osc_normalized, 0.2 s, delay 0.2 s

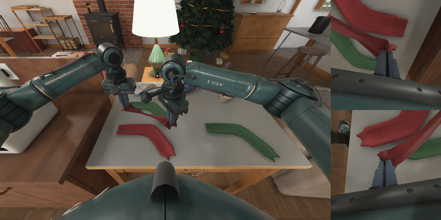R 412 -23 886, 0 0 -100, 84 54 -1, 3. L 501 172 885, -1 0 -100, 2 100 0, 3. Base. Head 0 45. Camera 111 0 1242, 71 0 -71, 0 -100 0

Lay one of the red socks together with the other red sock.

[-0.061, 0.021, -0.091, 0.001, 0.000, -0.014, 0.94, -0.051, 0.023, -0.092, 0.000, 0.000, -0.015, 0.94, 0.000, 0.000, 0.000, 0.000, 0.000]
